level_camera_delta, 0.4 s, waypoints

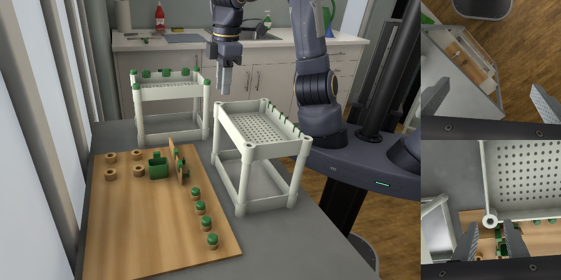R 44 260 698, 0 100 0, 27 -1 -96, 34. L 466 214 457, 0 100 0, 88 0 -48, 110. Base. Camera 506, 2 52 85, 100 -4 0

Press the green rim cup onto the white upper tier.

R368549457500498500500 L500500500 B500500500
